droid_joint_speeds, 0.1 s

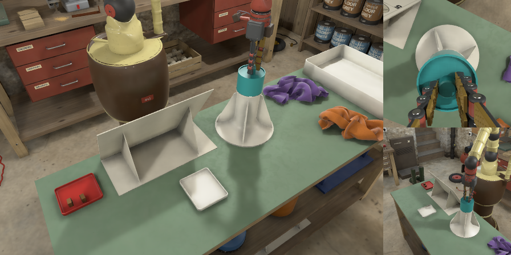R joints -28 15 26 83 0 57 0, 565 289 1077, 0 0 -100, -47 88 0, 26. Torso joints 257. Camera 1241 -362 1637, -63 36 -68, 51 86 -2

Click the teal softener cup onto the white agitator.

[0.00, 0.02, 0.01, -0.01, 0.00, -0.01, 0.00, 1.00, 0.000]
